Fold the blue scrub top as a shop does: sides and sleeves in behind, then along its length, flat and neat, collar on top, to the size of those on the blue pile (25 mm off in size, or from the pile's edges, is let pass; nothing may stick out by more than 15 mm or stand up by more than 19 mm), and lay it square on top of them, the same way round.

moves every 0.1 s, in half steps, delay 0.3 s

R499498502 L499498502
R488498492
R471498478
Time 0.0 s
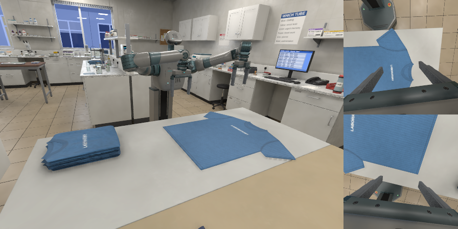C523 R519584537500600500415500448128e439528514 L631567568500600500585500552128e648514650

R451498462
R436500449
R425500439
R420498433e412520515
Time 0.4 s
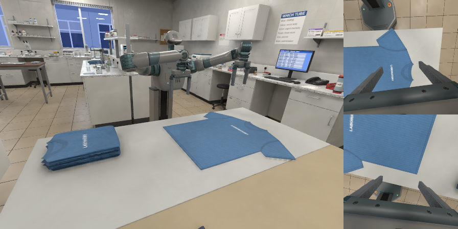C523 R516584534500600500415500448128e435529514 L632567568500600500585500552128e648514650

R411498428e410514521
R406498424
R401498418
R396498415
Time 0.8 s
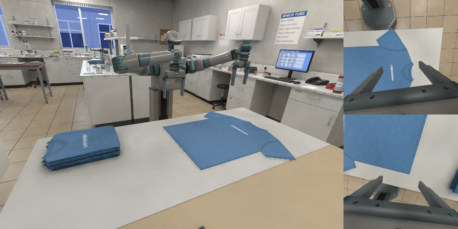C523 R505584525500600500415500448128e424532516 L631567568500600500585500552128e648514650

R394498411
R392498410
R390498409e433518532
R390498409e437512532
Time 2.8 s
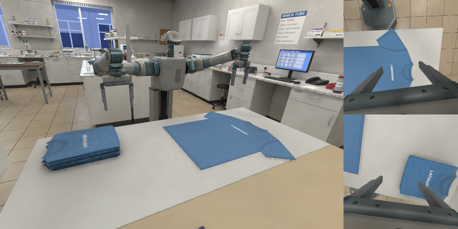C523 R432584463500600501415500448128e387540531 L631567568500600500585500552128e648514650

hold
hold
R502494504
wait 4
B498504497
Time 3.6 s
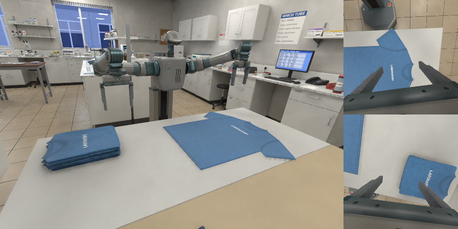C523 R432584463500600500415500448128e387540532 L631567568500600500585500552128e648514650

B494515488
B488530477
B484541469
R505488513 B483543468
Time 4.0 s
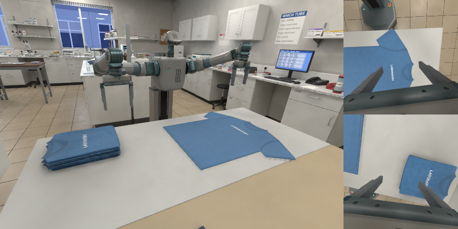C523 R431584465500600501414500449128e387540535 L631567567500600501586499551128e649514650

B486536473
B492521484
hold
hold
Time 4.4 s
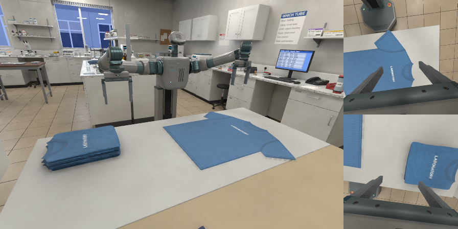C523 R426582488500600499410499457128e387540559 L635567572500600500590500543128e659514651

hold
hold
hold
hold
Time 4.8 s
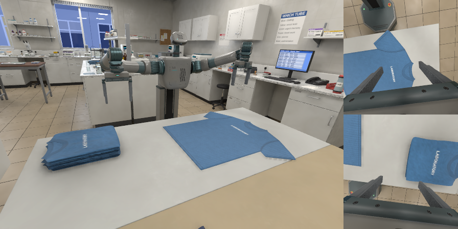C523 R424585487500600501409500458128e387540561 L633568569500600501591499542128e659514649

hold
hold
hold
hold
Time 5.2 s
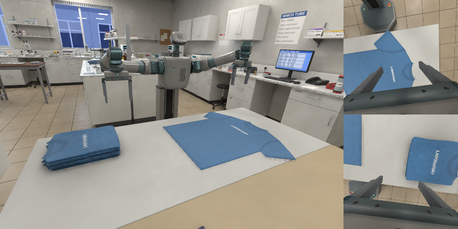C523 R425583489500600500409500458128e387540561 L634567570500600500590500543128e659514650

hold
hold
hold
R509502504500504500460 L502504501500496500460
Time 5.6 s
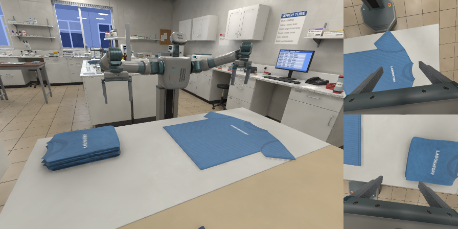C523 R424584488500600500409500458128e387540561 L633567570500600500591500542128e659514650

R518506505500510500460 L503512502500490500460
R529510507500516500460 L505518503500484500460
R535514509500518500468 L508522503500482500467
R541516511500520500500 L508526503500478500500
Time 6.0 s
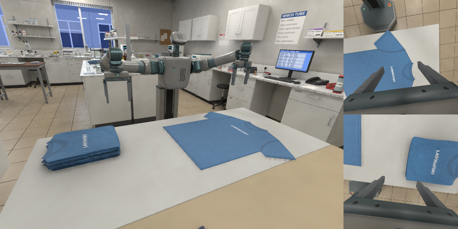C523 R425584488500600500409500459088e387540561 L634568570500600500590500544089e659514650

R544518510500524500500 L509528501500476500500
R548520511500526500500 L509532501500474500500
R551522510500528500500 L509534501500472500500
R555524511500530500500 L509536501500470500500
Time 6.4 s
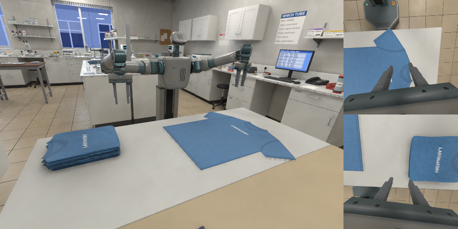C523 R431587489500600500405500470056e388541560 L635572570500600501584499554056e660516650

R557526512500532500500 L509538501498468499500
R561526513500534500500 L509540501498466499500
R564526512498534499500 L509542501497466501500
R566528513500536500500 L512542501499464502500
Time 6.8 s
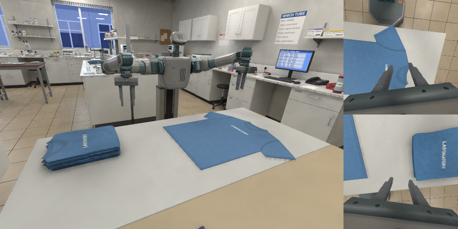C523 R440591491499600500401500486056e391542558 L636578569500600501574499568056e661519650

R566530513500536500500 L512544501499464502500e504514498
R569530513500538500500 L512546501500462500500
R570532514498538499500 L512546501500462500500
R570532514498538499500 L512546501500460500500
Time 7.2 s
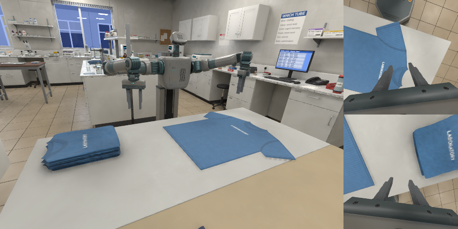C523 R450596492499600500400499506056e394544555 L638585569500600500559500581056e662521651

R572532515499538497500e536506476 L513546502500460500500
R572532515501540498500e538504475 L512548501500460500500
R570532514501540498500 L512548501500460500500
R570532514500540500500 L512548501498462499500
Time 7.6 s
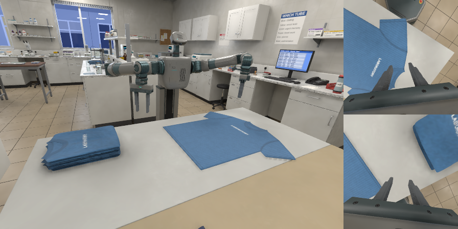C523 R462602494499600500404500528056e399545551 L640593569500600500539500592056e663524651

R570532514500538500500 L512546501498462499500
R570532514500538500500 L512546501498462499500
R569530513498538499500 L510546500500462500500
R566530513498538499500 L512546501500462500500
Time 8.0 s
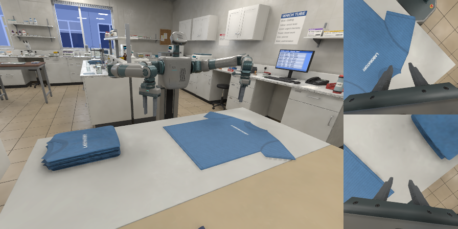C523 R473608496500600500413499549056e406546547 L642601568500600500518500598056e664527651

R564530512500536500500 L510542500500464500500
R563528514500534500500 L509542501500466500500e500516493
R561528513500534500500 L509540501498466499500e500516493
R558526511498532499500 L508538498498468499500e498512492
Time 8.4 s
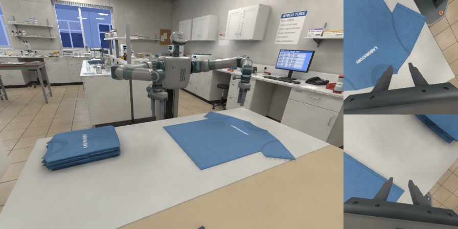C523 R484613497500600500425500566056e413548543 L643609568500600501497499600056e664531650

R554524510498530499500 L509536501500468500500
R551522510498528499500 L507532500499472502500
R547522510501526498500 L507530500500474500500
R544520510501524498500 L506528502498476499500
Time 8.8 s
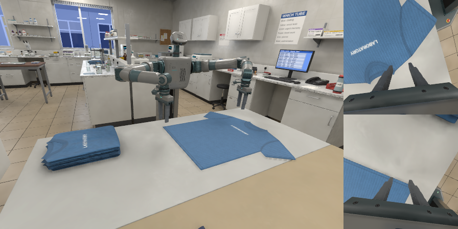C523 R494618499499600500438500579056e420550540 L645615568501600500478500598056e665533649

R540518508500522500500 L506526502498478499500
R536514508500520500500e534500489 L504522501500480500500
R529512507500516500500e530502491 L504518501500484500500
R518508505500512500500 L502512501500488500500
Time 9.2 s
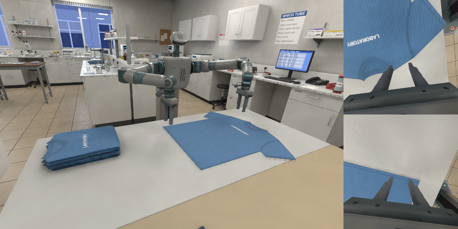C523 R502621500500600500450500587056e425552538 L646621568500600500464500593056e665535649

hold
hold
R499498502498500499500
hold
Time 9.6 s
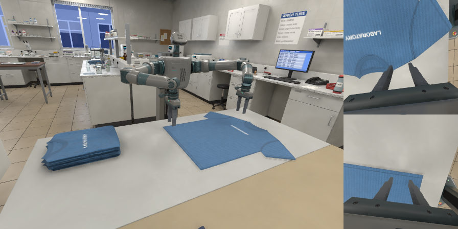C523 R506623501500600501457499590056e429552537 L647623567500600500457500590056e665536649

hold
hold
hold
hold
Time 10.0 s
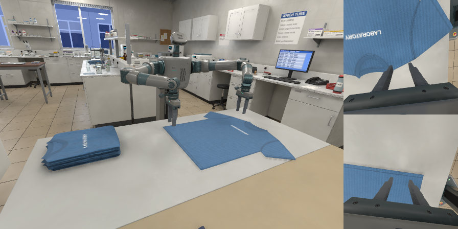C523 R506623501500600500457500590056e428552537 L647623568500600500457500590056e665536649

R497498501 L499496502
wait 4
R499508502 L498508503
R499520502 L499522502
R499538502 L497538501
R499548502 L496548499
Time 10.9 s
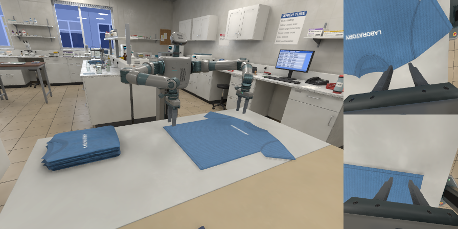C523 R505623501500600500457500590056e428552537 L647623567500600500457500590056e665536649

R499556502 L496554499499500502500
R499554502 L496556499
R499550502 L497550501
R500540500 L497540501
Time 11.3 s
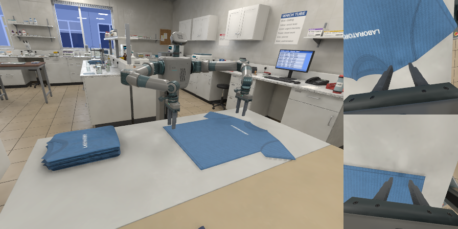C523 R505631500500600500457500590056e428556537 L646631567500600500457500590056e665540647

R499524502 L497524501
R499512502
hold
hold
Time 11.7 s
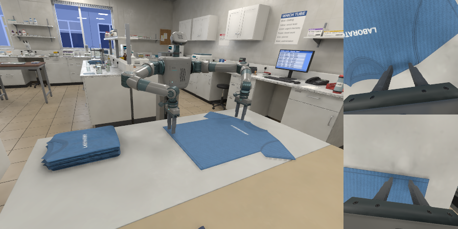C523 R505638500500600500457500590056e429559537 L646638567500600500457500590056e665544646

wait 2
R501500503 L499502502
R501502503 L499504502
R501506503 L499506502
R499506502 L499506502
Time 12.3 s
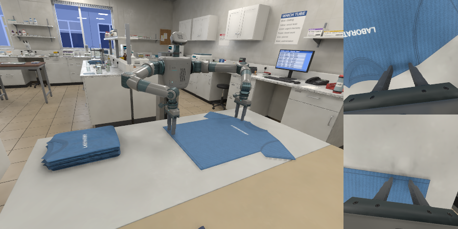C523 R505639500500600500457500590056e429560537 L646639567500600500457500590056e665544646

R499506502 L499506502
R499506502 L499506502
R499508502 L499506502
R499508502 L499506502
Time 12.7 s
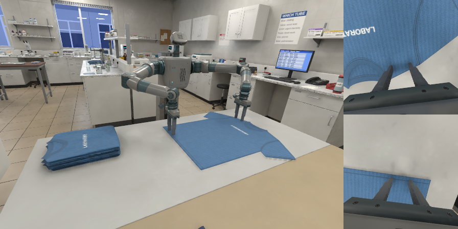C523 R505640500500600500457500590056e429560538 L646640567500600500457500590056e665545646

L499506502
R499506502
hold
hold
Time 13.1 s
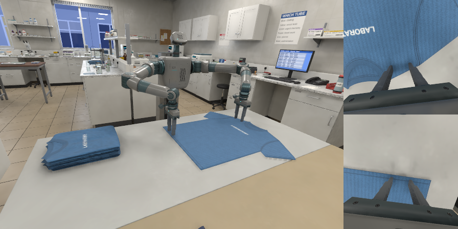C523 R505640500500600500457500590056e429561537 L646640567500600499457500590056e665545646

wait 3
R499504502500500500495 L501506503500500500495
L501504503
R499506502500500500495 L501504503500500500495
hold
R499504502500500500495 L501504503500500500495
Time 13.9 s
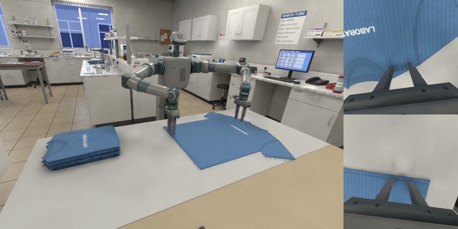C523 R505640500500600500457500590051e429561537 L646640567500600499457500590051e665545646

hold
R499506502500500500495 L498506503501500498495
hold
R499504502500500500495 L499504504503500499495
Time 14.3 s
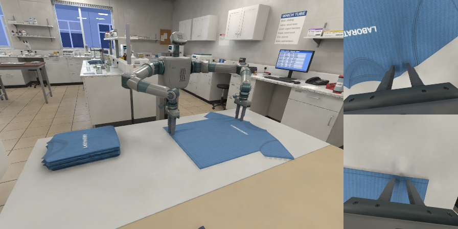C523 R505640500500600500457500590041e429561537 L646640567500600499457501590042e665545646

L499504504502500501500
R499506502500500500495 L501506503502500501495
hold
R498506503500500500495 L501504503500500500495
